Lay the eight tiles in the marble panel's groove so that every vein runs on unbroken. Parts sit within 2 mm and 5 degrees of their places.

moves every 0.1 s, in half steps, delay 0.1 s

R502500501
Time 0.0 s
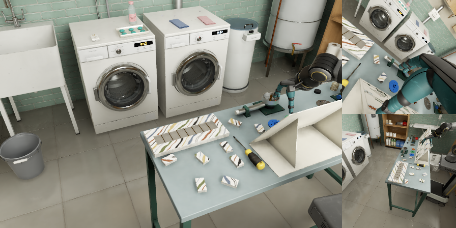C537 R596639447500600500480500598080t513490603i518589604m503590605e663591370

R497494505498502500500t500505501i500495501m500495500
R490484510494504501500
R479478515488510501500m500495500
R467476516482514502500t500505501i500498501m500499500
R456486512474520504500t500501500i500499500m500499500
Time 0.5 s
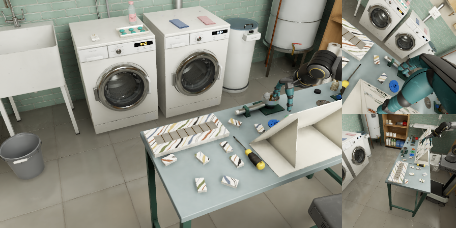C537 R594637448499600497482502598077t513494604i518584605m503585605e662591373

R448496506471526507500
R442508499467530508500
R441516493465530510500t500499500i500501500
R440522491464530512500i500501500
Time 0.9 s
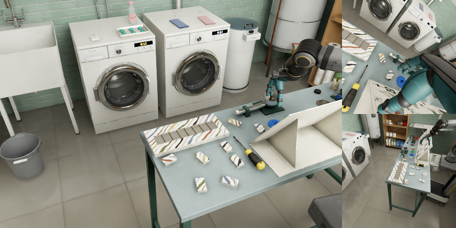C537 R586636448495598483495517598075t513496604i518583606m503584605e657593387

R442524489464530514500
R442524489464530514500
R442524487465530516500
R442524487467532518500
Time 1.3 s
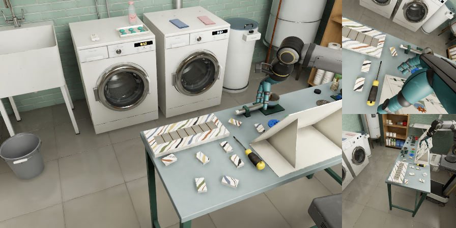C537 R576639446484592465509537593076t513495605i518584606m503584605e650598398

R443524486468532520500
R446524488470530519500
R452522488473526518500
R460520489479520515500
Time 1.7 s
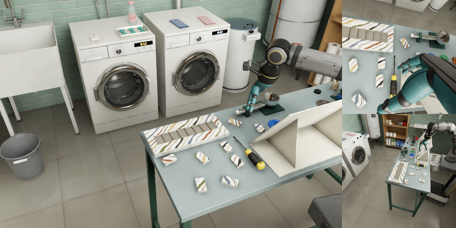C537 R566643443468582453520554581076t513495605i518584606m503584605e645603404

R473518490484516512500
R484512491490510509500
hold
hold
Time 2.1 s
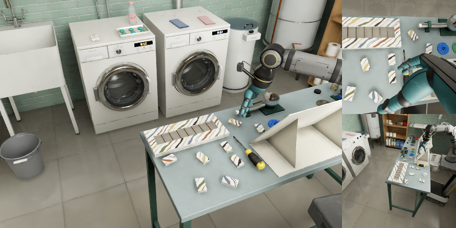C537 R560646441458575449524564573076t513495605i518584606m503584605e643605406

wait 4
R503498503
hold
hold
hold
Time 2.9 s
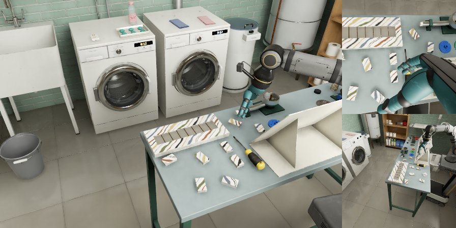C537 R559646441456574448524565573076t513495605i518584606m503584605e643605406

hold
B500502500
B499507501
B498515503
B497523504
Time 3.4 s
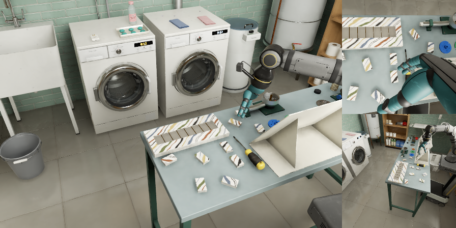C537 R558646441456574448523565573076t513495605i518584606m503584605e642605405

B496530505
R500500500 B495536506
B494543507
B493549509
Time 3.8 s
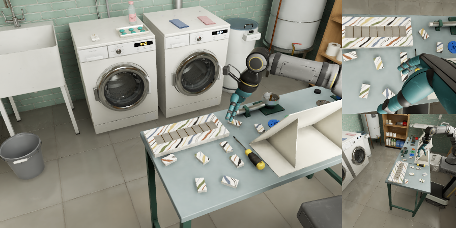C537 R545646435457574448522565573076t513495605i518584606m503584605e629605401

B492554510
B492559510
B491563510
B490566511
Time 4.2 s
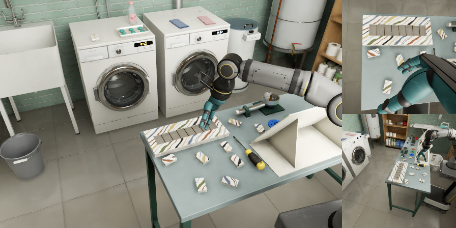C537 R521646423459574446520565573076t513495605i518584606m503584605e606605392

B490569512
R502498500 B490570512
B490571512
B490571513
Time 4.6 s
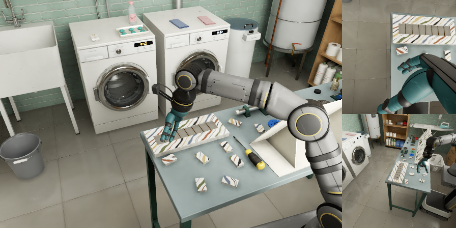C537 R491646408461574445518565574076t513495605i518584606m503584605e577605379

B490570513
B490569512
B490567511
B491563511
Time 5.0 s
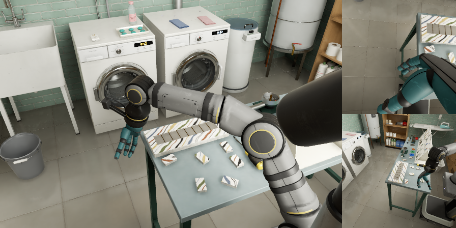C537 R460646391463574444515565575076t513495605i518584606m503584605e547605365

B492559510
B493555509
B493550508
B494544508
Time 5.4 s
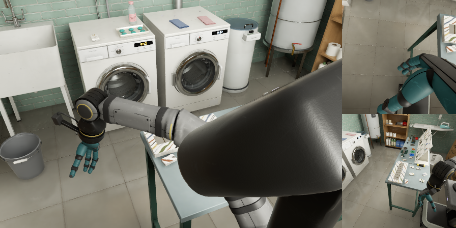C537 R434646375465574443513565575076t513495605i518584606m503584605e522605353

B495537507
B496530505
B496523504
B498516503
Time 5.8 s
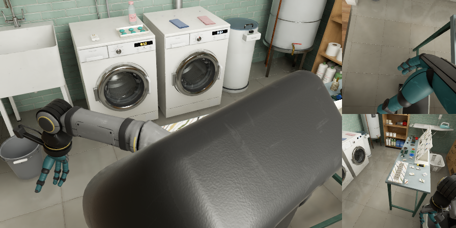C537 R418646365466574442511565575076t513495605i518584606m503584605e507605344

B499509501
B500504499
B500503494
B500507487
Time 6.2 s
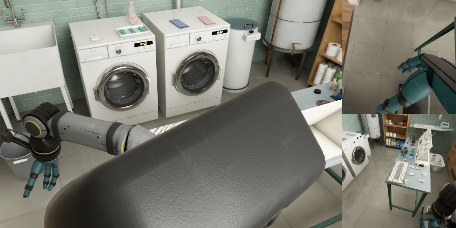C537 R413646362466574442511565576076t513495605i518584606m503584605e502605342

B500512480
B500516474
B500520468
B501523461
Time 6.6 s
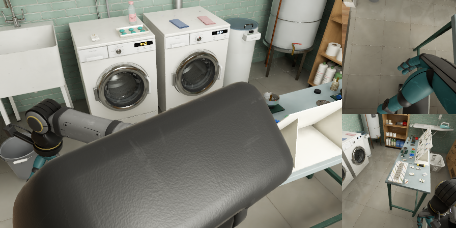C537 R413646367463574444515565575076t513495605i518584606m503584605e500605342

B502527455
B502531449
B501534444
B502537439
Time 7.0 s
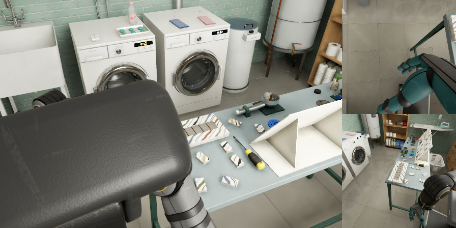C537 R412646380456574449525565572076t513495605i518584606m503584605e495605343

B502540434
B503542430
B503544426
B503546423
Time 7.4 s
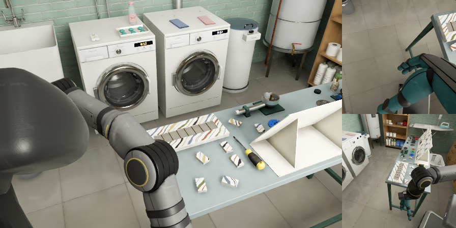C537 R414646398447574459538565566076t513495605i518584606m503584605e488605346

B503548420
B504549418
B504550417
B504551416
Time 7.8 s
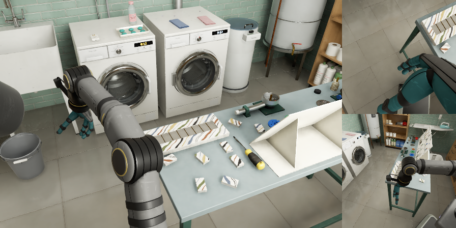C537 R421646419438574473553565555076t513495605i518584606m503584605e481605351

B504551415
B504551415
B504550416
B504550417
